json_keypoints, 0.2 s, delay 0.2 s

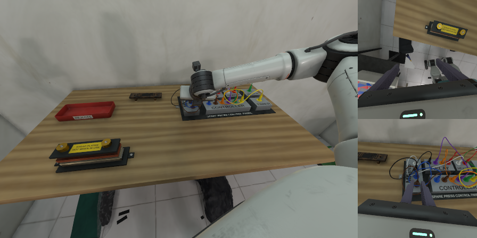R 569 -355 94, 62 -36 -70, -52 -86 -1, 23. L 411 326 287, 0 0 -100, 0 -100 0, 128. Base. Head -29 42. Camera 144 -40 439, 66 -36 -66, -48 -88 0
{"right": {"points": [495.0, -311.6, 178.0, 580.2, -336.8, 94.5, 558.2, -373.3, 94.0]}, "left": {"points": [410.8, 325.5, 406.8, 410.8, 251.6, 286.8, 410.7, 399.6, 286.8]}, "base": [0.0, 0.0, 0.000], "head": [-0.498, 0.726]}

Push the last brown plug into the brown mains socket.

{"right": {"points": [460.1, -313.0, 239.3, 556.2, -303.3, 156.1, 525.2, -383.0, 155.1]}, "left": {"points": [410.6, 325.6, 406.6, 410.7, 251.6, 286.6, 410.6, 399.6, 286.6]}}
